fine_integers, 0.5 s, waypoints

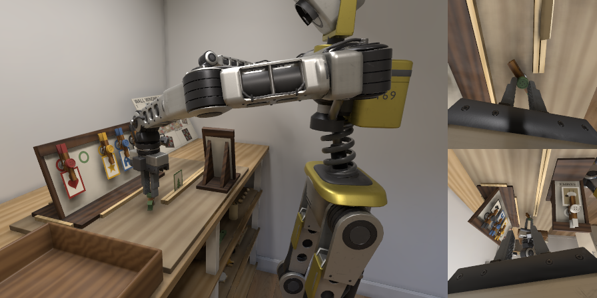R 463 -243 275, 26 56 -78, -96 12 -23, 34. L 529 46 58, 0 0 -100, -86 51 0, 23. Base. Camera 278 785 406, 5 -96 -27, -100 -6 2
46305,-24345,27452,-17271,18087,3195,3438,52859,4559,5755,15622,-27255,-27,2340,0,0,0

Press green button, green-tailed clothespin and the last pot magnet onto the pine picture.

46509,-24357,27298,-17279,18109,3221,3438,52835,4605,8606,15618,-27273,-13,0,7,-6,-5
